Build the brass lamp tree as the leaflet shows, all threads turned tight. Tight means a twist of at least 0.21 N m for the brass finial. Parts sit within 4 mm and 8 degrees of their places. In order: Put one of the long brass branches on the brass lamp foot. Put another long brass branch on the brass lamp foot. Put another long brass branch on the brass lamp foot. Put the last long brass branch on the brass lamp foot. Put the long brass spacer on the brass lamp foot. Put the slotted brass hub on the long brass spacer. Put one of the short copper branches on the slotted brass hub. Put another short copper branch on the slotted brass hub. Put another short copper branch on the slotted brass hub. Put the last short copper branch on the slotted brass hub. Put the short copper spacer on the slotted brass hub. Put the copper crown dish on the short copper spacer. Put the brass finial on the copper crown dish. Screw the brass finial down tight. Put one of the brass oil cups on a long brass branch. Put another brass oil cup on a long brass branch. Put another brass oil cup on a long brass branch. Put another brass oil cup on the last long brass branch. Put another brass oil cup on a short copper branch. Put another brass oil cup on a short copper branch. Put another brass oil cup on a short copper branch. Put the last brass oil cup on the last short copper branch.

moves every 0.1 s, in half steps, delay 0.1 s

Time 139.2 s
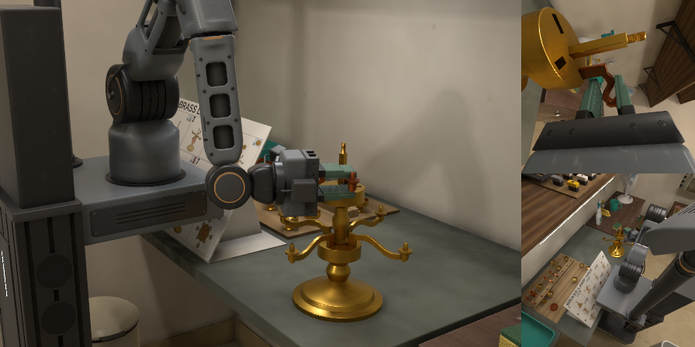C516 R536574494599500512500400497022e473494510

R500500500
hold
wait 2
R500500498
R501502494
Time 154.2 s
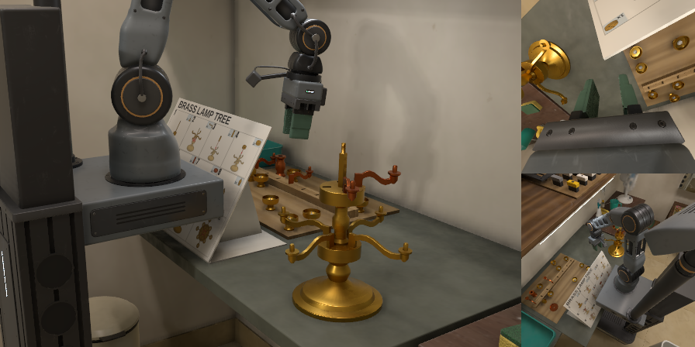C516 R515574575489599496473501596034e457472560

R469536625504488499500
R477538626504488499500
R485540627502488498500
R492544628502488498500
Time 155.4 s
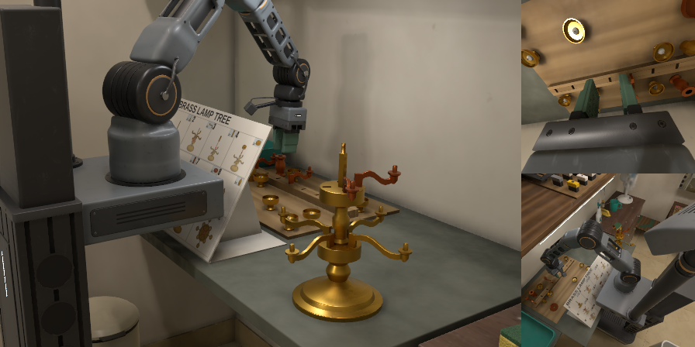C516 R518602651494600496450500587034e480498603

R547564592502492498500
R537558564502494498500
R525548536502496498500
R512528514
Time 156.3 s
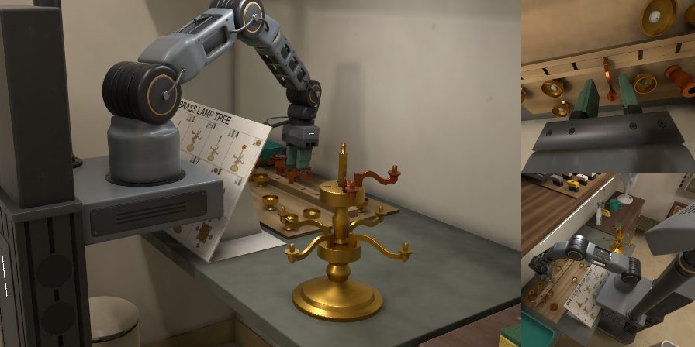C516 R525615666495600498446499584034e486516613

R502532500
R502534500
R500532500
R500524500
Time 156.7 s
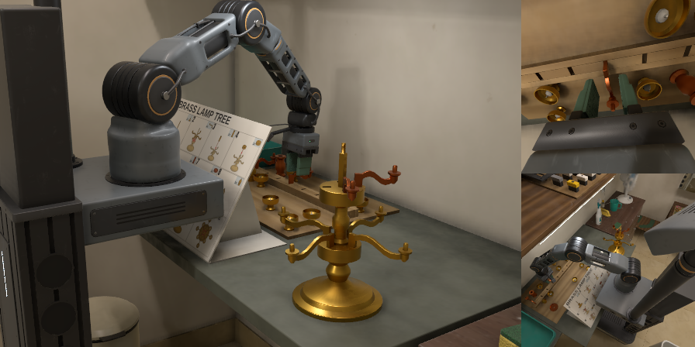C516 R526621666495600497446499584034e487521615

R500514500
hold
hold
R500498500500500500466
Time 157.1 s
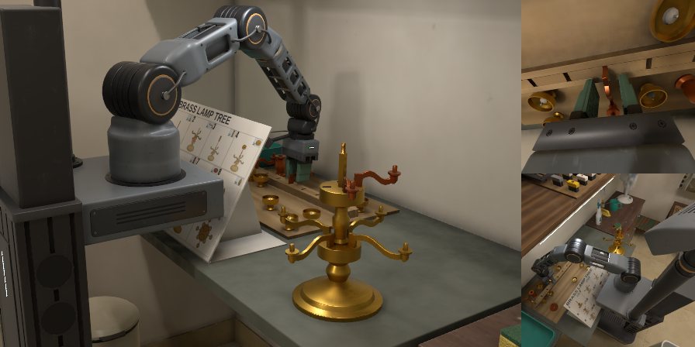C516 R526624666495600497446499584034e488522615

hold
hold
hold
hold
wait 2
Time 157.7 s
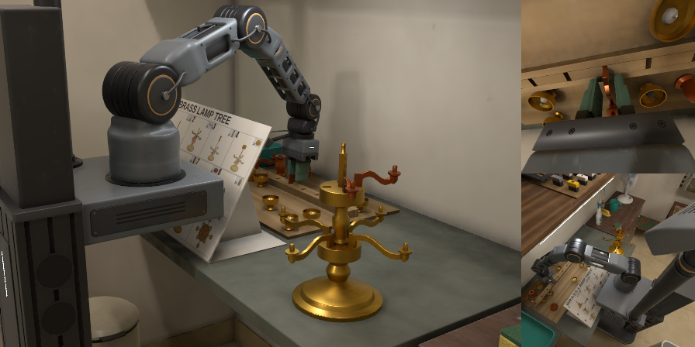C516 R526624666495600497446499584013e488522615

hold
hold
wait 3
R500480500
R498462498500498500500
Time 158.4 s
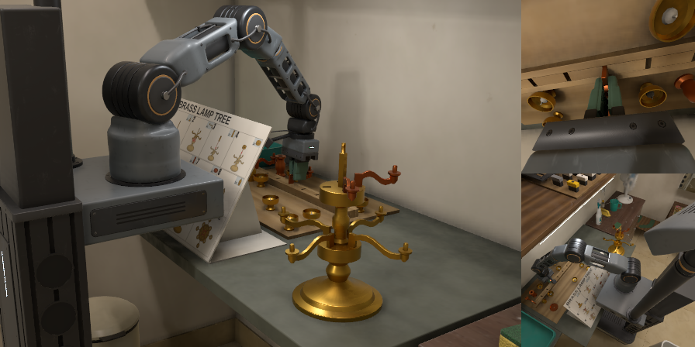C516 R526624666495600498446499584006e488521615

R489458490500494498500
R479466477500490498500
R467460450500478500500
R459446425500466500500
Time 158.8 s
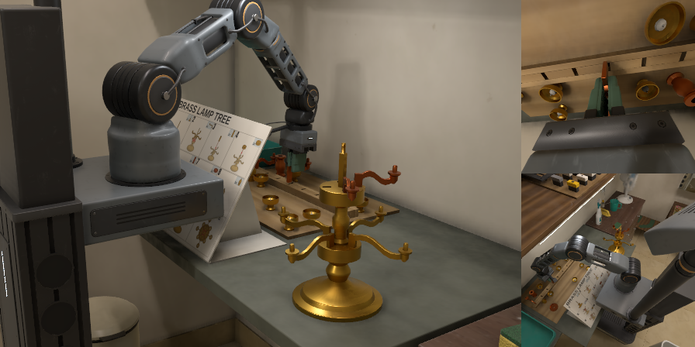C516 R523616663496600498441499581006e484510611

R460434403502458498500
R466426392502452498500
R475424385500448498500
R482424382500446498500
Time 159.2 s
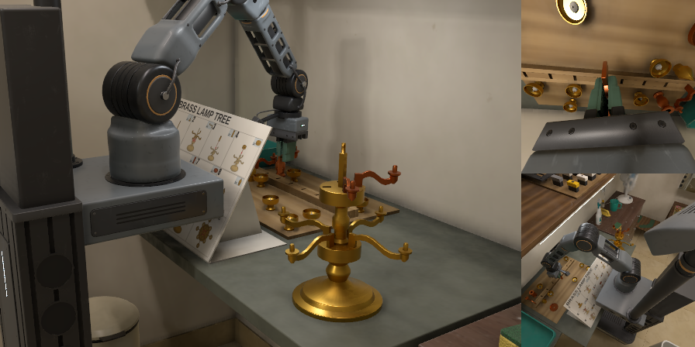C516 R516604646498600498422499563006e479495601

R488428381502446500500
R492430379502448500500
R498432378500452500500
R505434377500456500500
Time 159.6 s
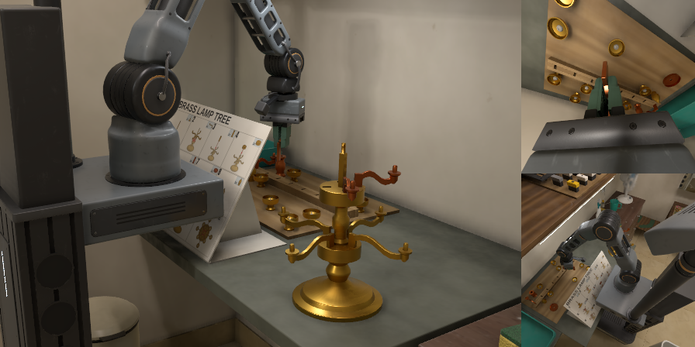C516 R513588618500600500403500525006e466477577

R511438376500460500500
R515440373500466500500
R520444372500478500500
R524450372500490500500
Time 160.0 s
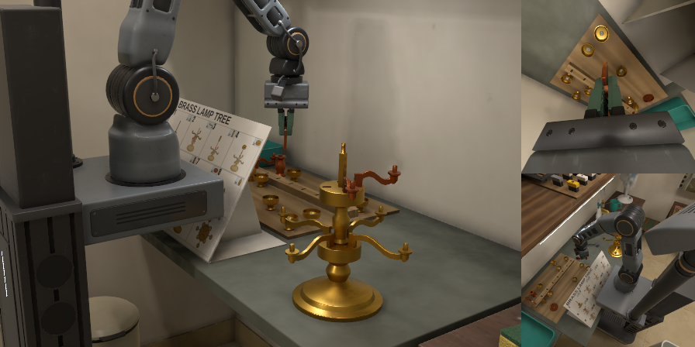C516 R515575593500600501400500499006e455471562

R528456369
R533460367
R537466366
R541474367
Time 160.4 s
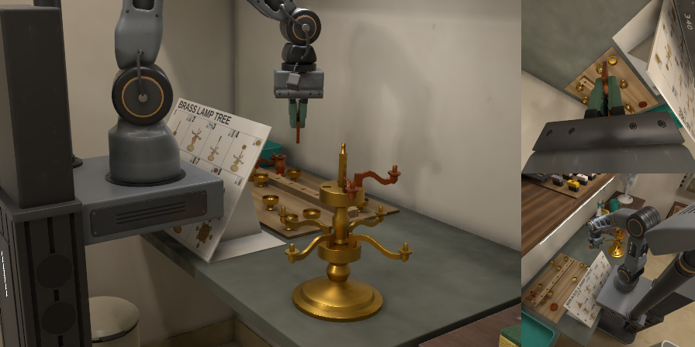C516 R520566566500600501400500496006e450471557

R545486367
R545496367
R542510369
R539524380
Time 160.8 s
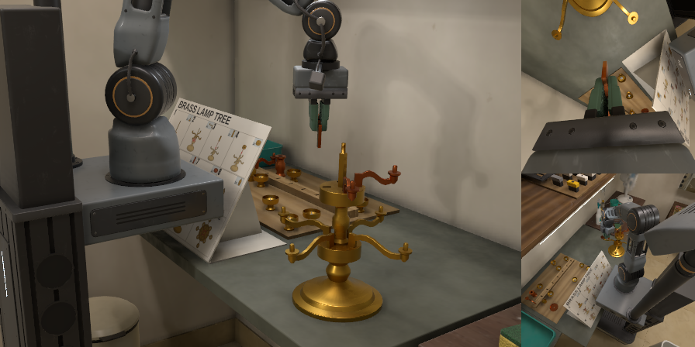C516 R529564539500600501400500496006e459472553

R526530409
R515528440
R507518469
hold
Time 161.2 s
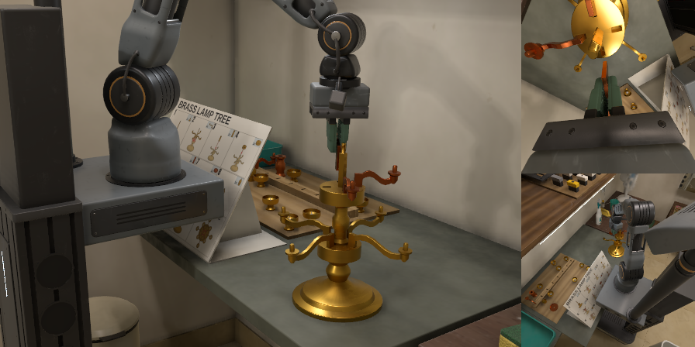C516 R533569523500600500400500496006e466475548

hold
R500498500
R500500498
R501508496
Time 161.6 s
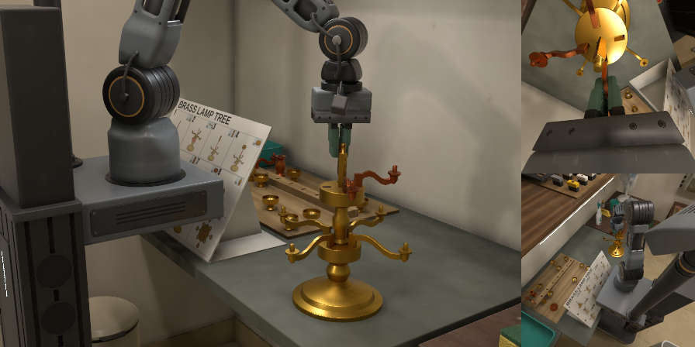C516 R534570521500600500400500496006e467475547

R501518494500498500500
R501520494
R500516498
R498508500
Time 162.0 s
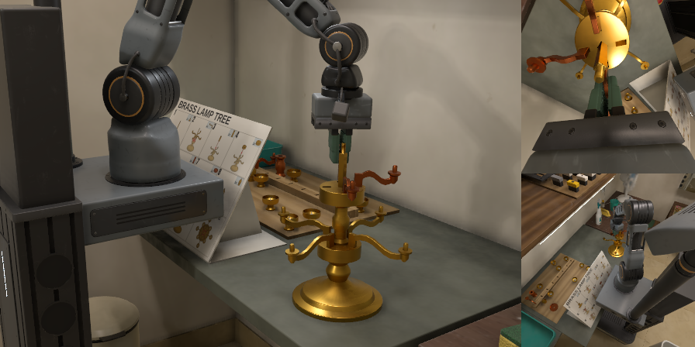C516 R534573520500600500400500495006e469476546

hold
hold
R502500500
R502502500
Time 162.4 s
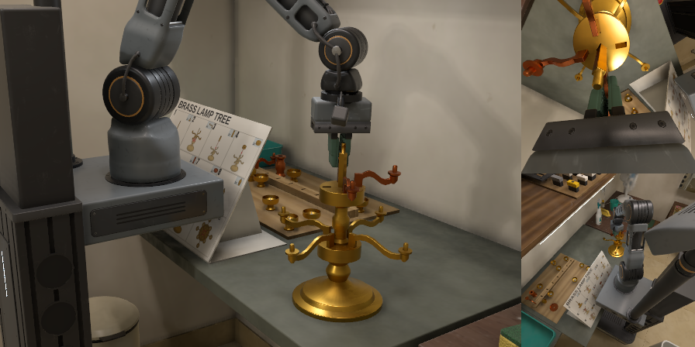C516 R534574520500600500400500495006e469476546

R500512500
R500522500
R500524500
R500518500500500500512
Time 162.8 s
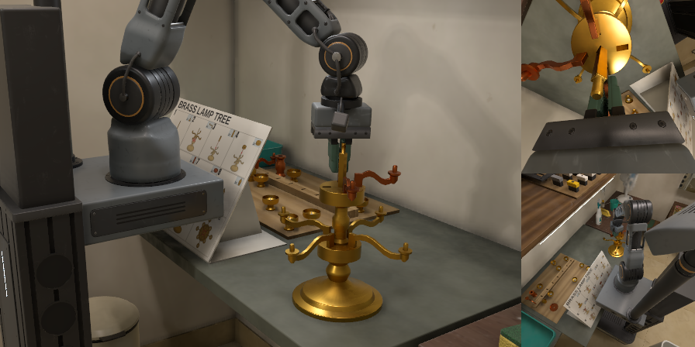C516 R534578520500600500400500495006e471477545

R500510500
hold
hold
hold
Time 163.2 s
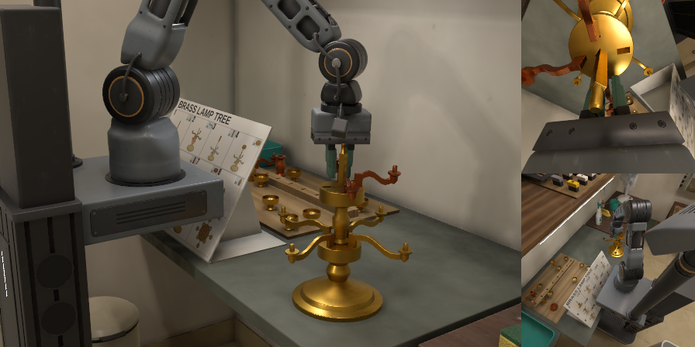C516 R534579520500600500400500495018e472477545

hold
hold
hold
R500478500
R499458506
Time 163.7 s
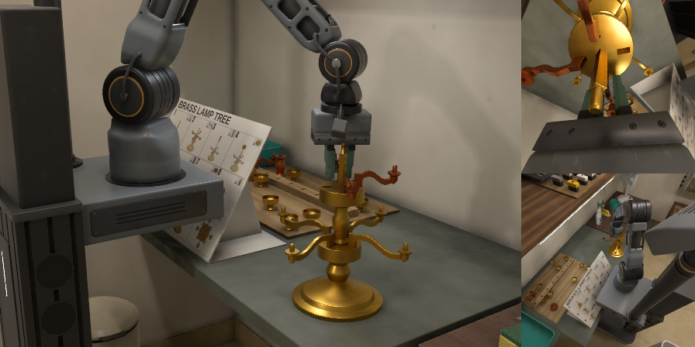C516 R534579520500600500400500495018e472477545

R493448529500504500500
R485450558500510500500
R476460593502514500500
R466474618502516500500
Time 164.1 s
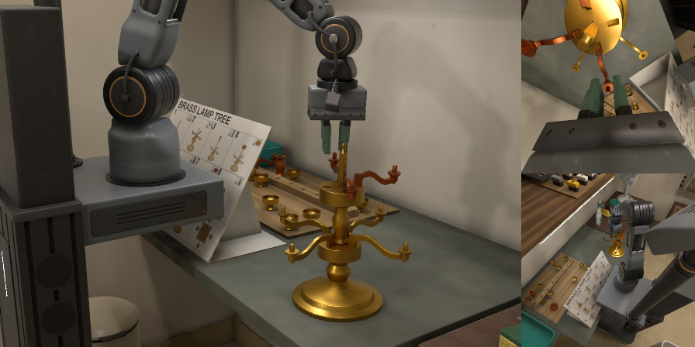C516 R531568531501600500400501501018e462473551

R460488629502518500500
R459496633504518501500
R461504636504520501500
R463510636504520499500
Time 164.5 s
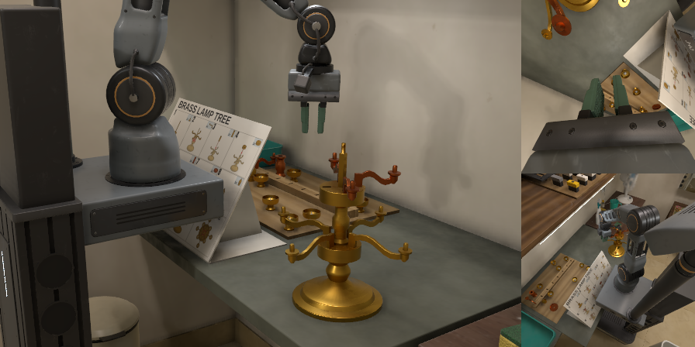C516 R523566559501600501401501515018e452471557

R465516636504522499500
R465518636504522501500
R467522637504522501500
R469524635504522501500
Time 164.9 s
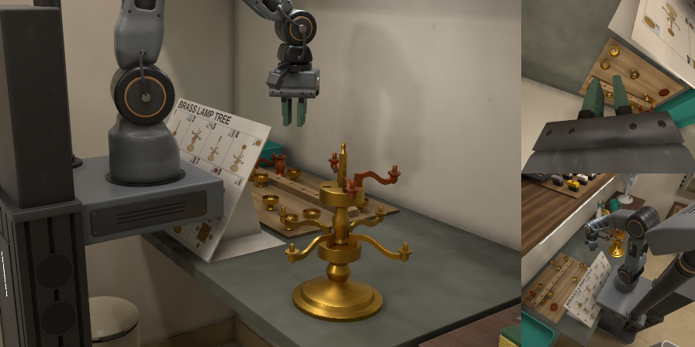C516 R517569583502600503404501528018e450471559

R471526637506524499500
R473528635506524499500
R475530636504522499500
R477532636504522499500
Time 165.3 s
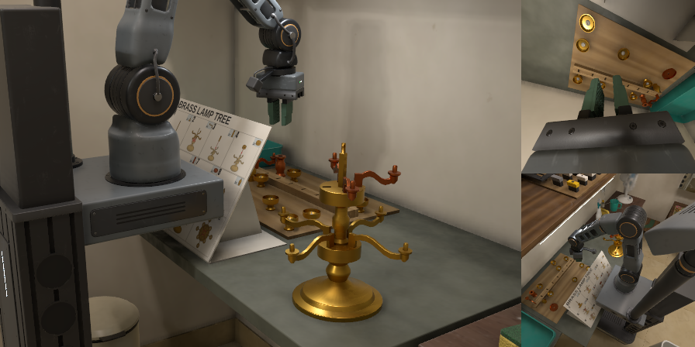C516 R511575611503600505410501543018e456472566

R479534636504524499500
R481536637504524499500
R483540635504522499500
R485542635504522499500
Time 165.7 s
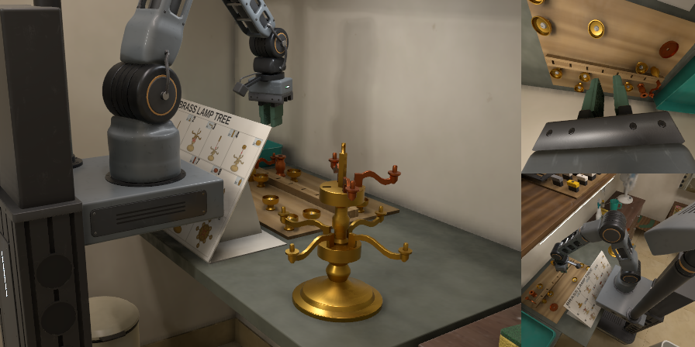C516 R506581639505600506418501557018e463477582

R487544636504522499500
R490546634504522499500
R490550632504522499500
R494554631504520499500
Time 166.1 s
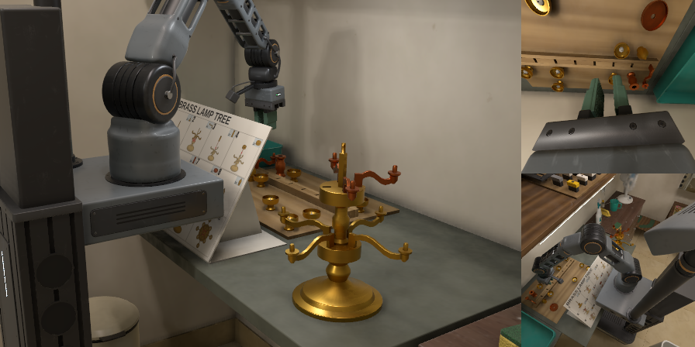C516 R503591670507600507430500571018e468493606

R497558627502518498500
R498560619502518498500
R500564605502516498500
R502568591504516499500
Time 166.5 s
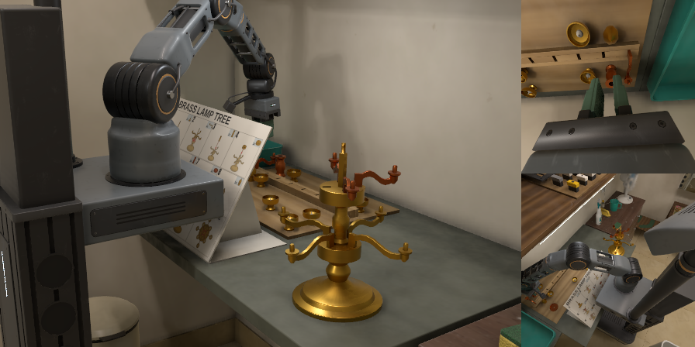C516 R503603694509599506439500579018e470515622

R504564563504512499500
R504554537502508498500
R504532515
hold
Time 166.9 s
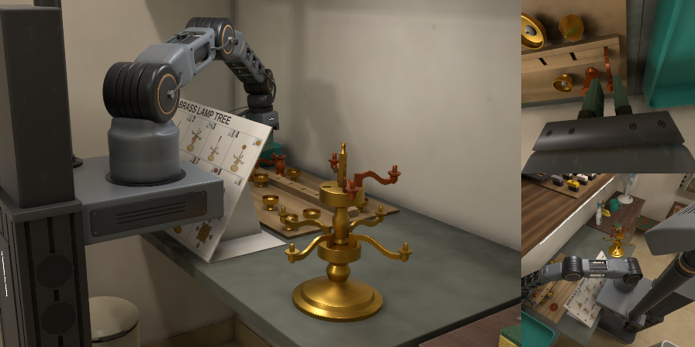C516 R503614704510599507445500583018e470531628

hold
R500500500
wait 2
R500500500
R500500502
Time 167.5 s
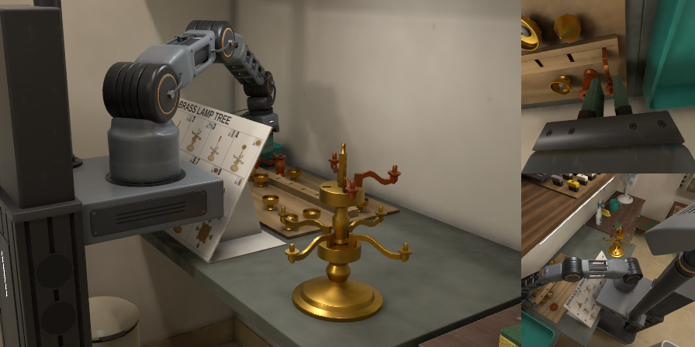C516 R503614704510599507444500583018e470531628

hold
hold
hold
R500510500500502500500
R500522500
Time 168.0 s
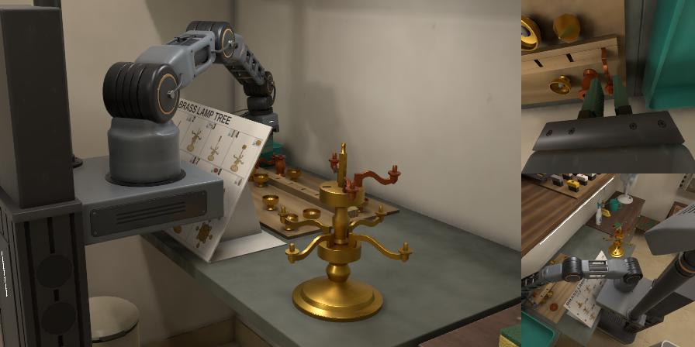C516 R503614704510599507445499583018e470531628

R500532500500502500500
R500536500
R500532498
R500524498
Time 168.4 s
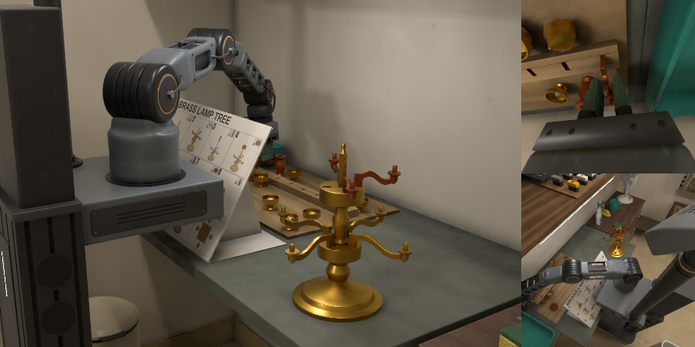C516 R503621704510599507446500584018e471535629

R500512500
hold
hold
R500500500500500500482
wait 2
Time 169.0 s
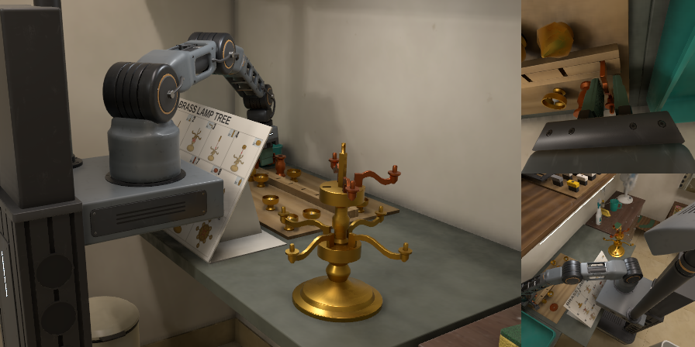C516 R503623704510599507446500584018e471537629

hold
hold
hold
hold
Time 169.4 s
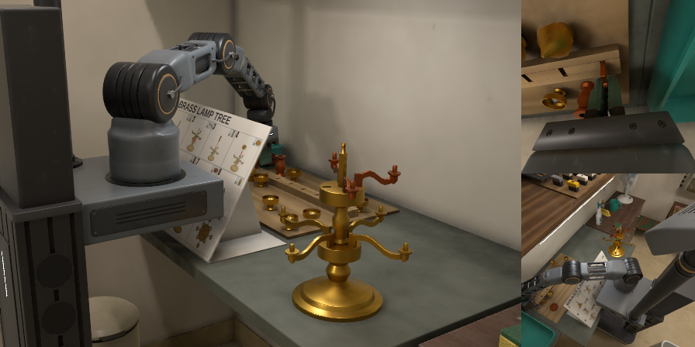C516 R503623704510599507446500584006e471537629

hold
R500480500
R500456498500502500500
R497428493502510500500
R494410485500520500500
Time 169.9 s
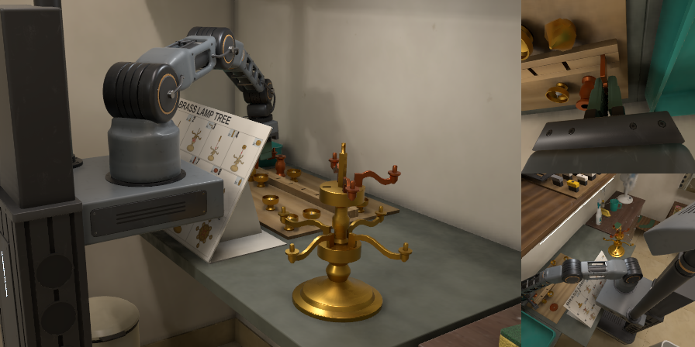C516 R503615703510599507448499585006e470531628

R491396466500530500500
R486390445500540500500
R481392424500548500500
R479400410498552500500
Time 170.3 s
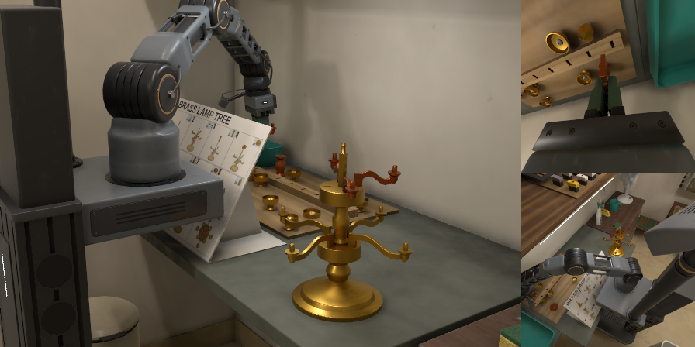C516 R500593693512599505473498596006e467508619

R479412400498554500500
R480420392498558500500
R481428384498560500500
R482434380498562500500
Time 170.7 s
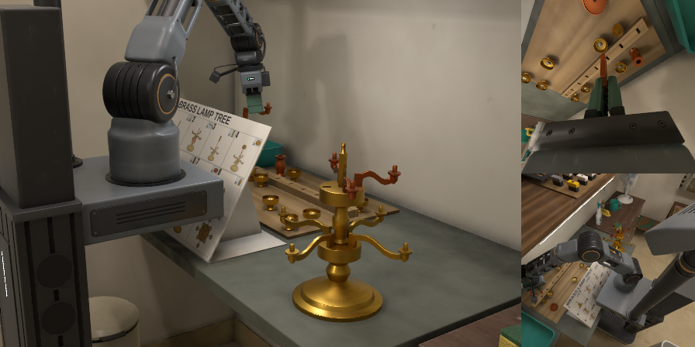C516 R496577671513599500512498599006e461488602

R485440376498564500500
R487444375498564500500
R491448371498566500500
R493454372498568500500
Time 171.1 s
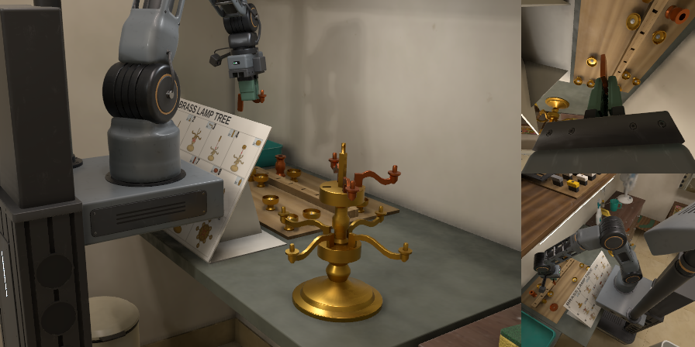C516 R493565646512599495555498584006e455475582

R496458370496570501500
R498460370496568501500
R500464366498568500500
R502468367498570500500
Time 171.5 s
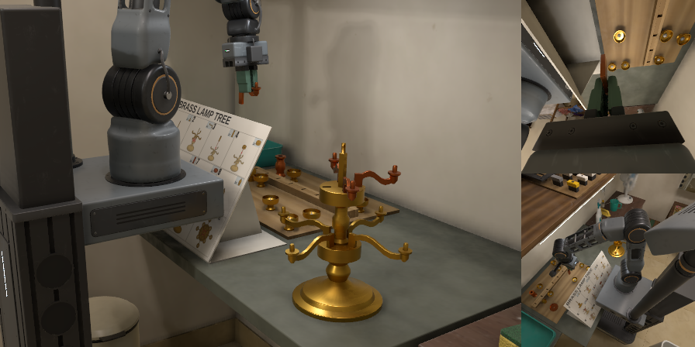C516 R493557619507599489588499548006e446471561

R506470367496570499500
R510474368496570499500
R512476366496570499500
R514480367498570502500
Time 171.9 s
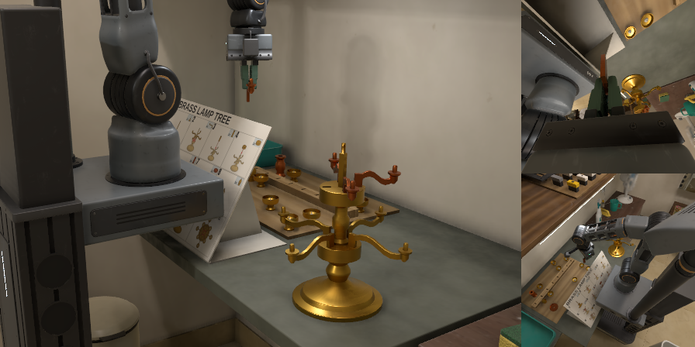C516 R494552591501599486600499500006e433471549

R518484369498568502500
R522486370496568501500
R526490368496568501500
R530494369496566499500
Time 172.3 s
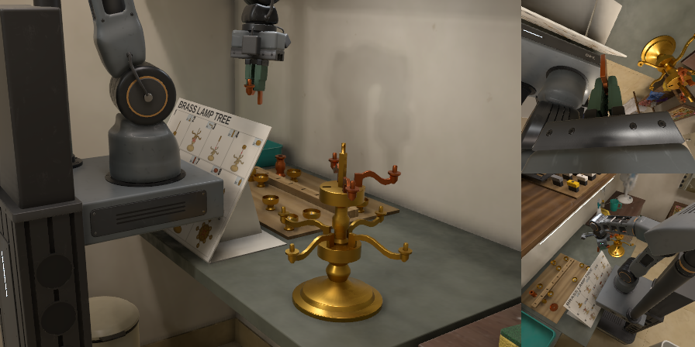C516 R498549564493599488588500453006e424473552

R534500370496564499500
R538504370496564501500
R544512373496562501500
R545518375498560502500
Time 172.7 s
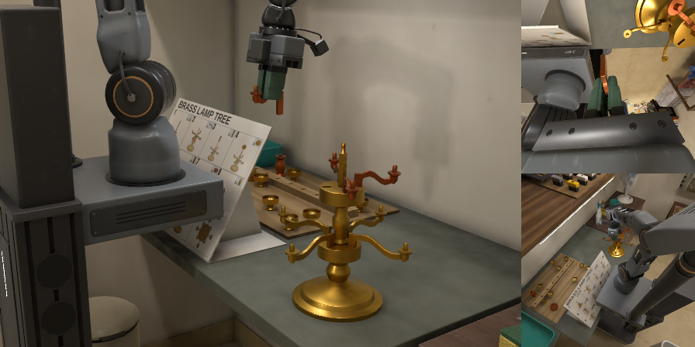C516 R506550538487599491559500419006e435471558

R547530378498560502500
R550540384498558500500
R549558402498552500500
R544568424498544500500
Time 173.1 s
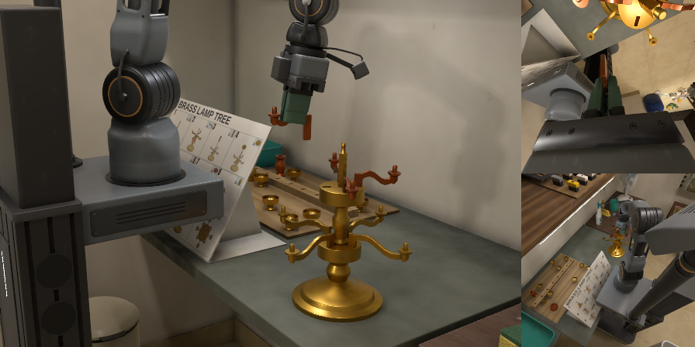C516 R515558515484599497522501402006e456472550

R530566452498532500500
R516550476498522500500
R505528493
hold
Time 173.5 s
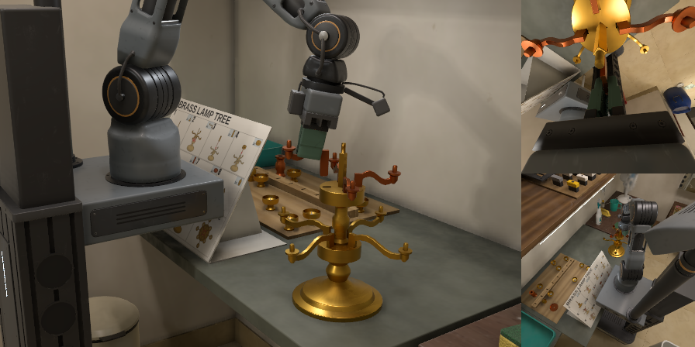C516 R520569508483599499505500400006e466475544

R502502498
hold
hold
R504508501500502500500
R506518501
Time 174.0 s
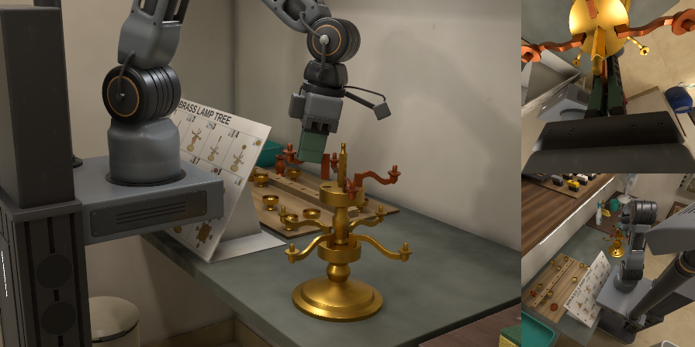C516 R520569508483599499505500400006e466475544

R506520501
R502516500
R500508500
R500504500
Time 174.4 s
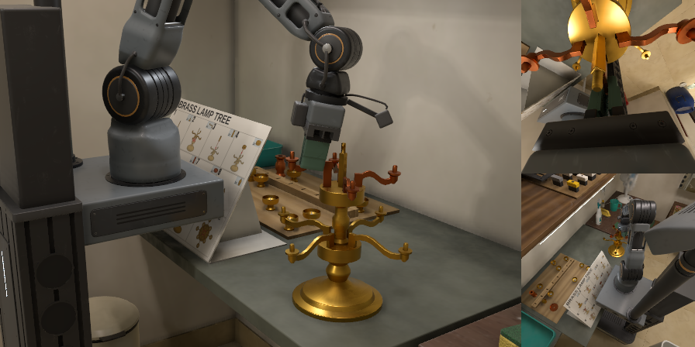C516 R521573508483599499504500400006e468476543

hold
hold
R500512502
R500524502
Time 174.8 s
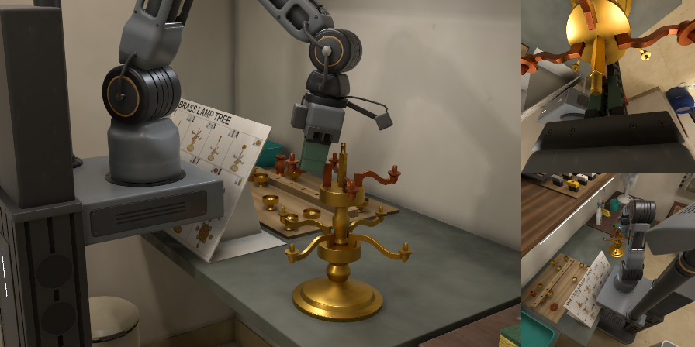C516 R521573508483599499504499400006e469476542

R500526500
R500518500500500500512
hold
hold
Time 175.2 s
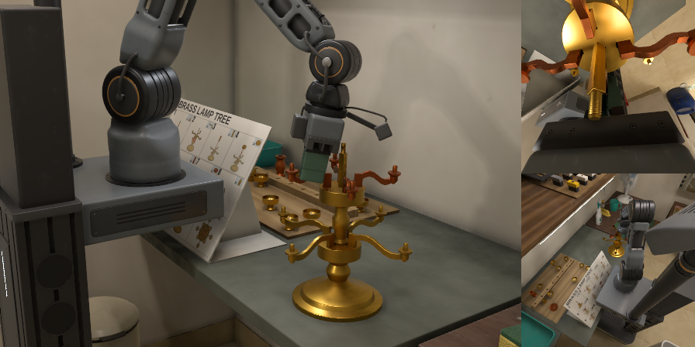C516 R521578508483599499503499400006e471477541

hold
hold
hold
hold
hold
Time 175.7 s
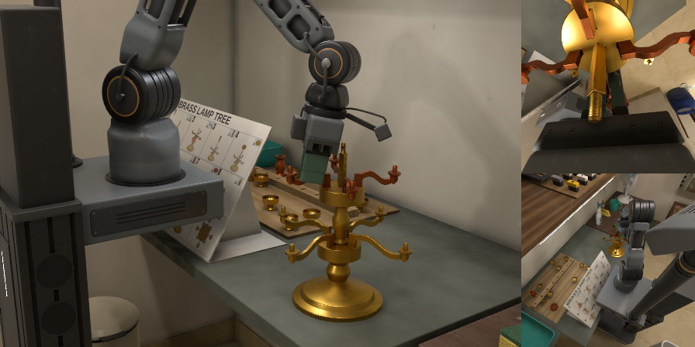C516 R521578508483599499503499400016e471477541

hold
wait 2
R502480500
R504460501
R505450509500494498500
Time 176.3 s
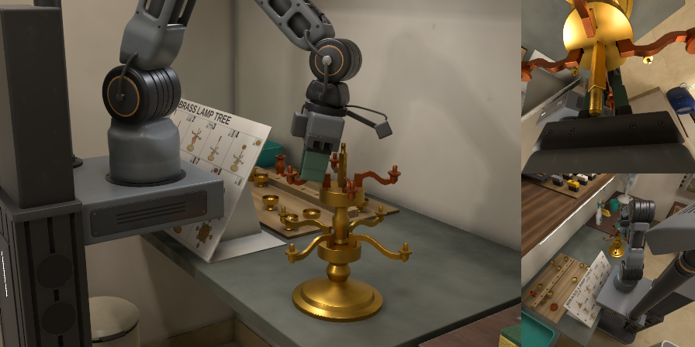C516 R521575508483599499504499400018e470477541

R505452521501490496534
R505460549501484492500
R502470577502478490500
R502482608502470486500
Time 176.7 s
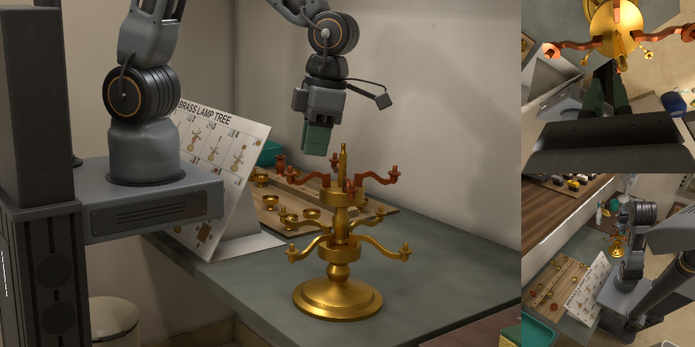C516 R522566518489599498515499401026e461473548

R499492625504464484500
R499500635507462483500
R499506637509462483500
R499512637509462483500
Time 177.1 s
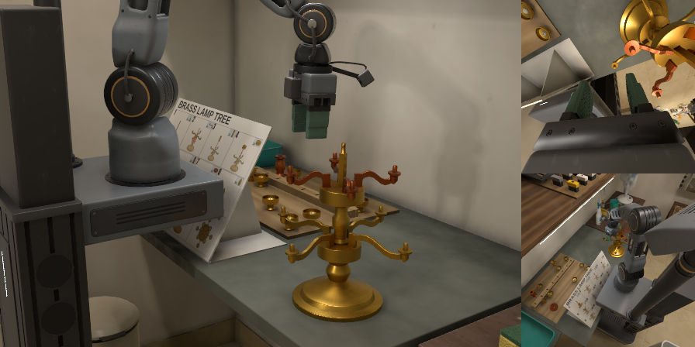C516 R522565545501600499540499408052e451471556

R499516639511460483500
R497518639513458484500
R497520639515458484500
R497520639516458486500
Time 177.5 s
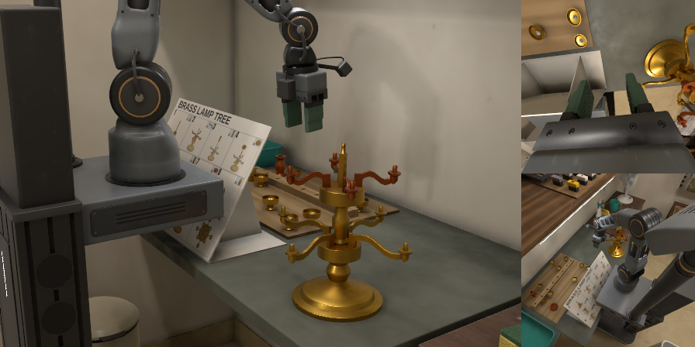C516 R521569573511599508565499424052e448471558

R497522639516456486500
R497526639518456487500
R497528639520456487500
R497528641522456489500
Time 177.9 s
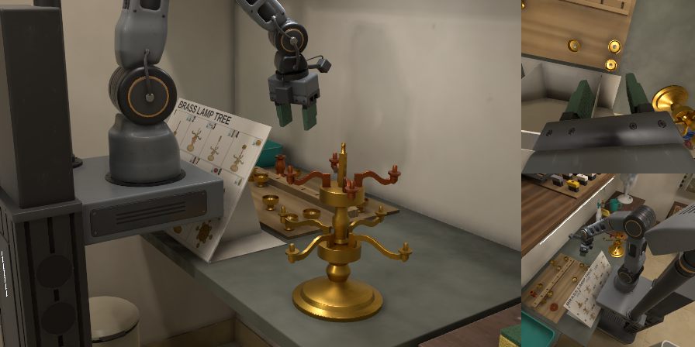C516 R521574602515596524585499448052e455472562

R495528641522456491500
R495530641521456493500
R493532639521456493500
R493534639521456495500
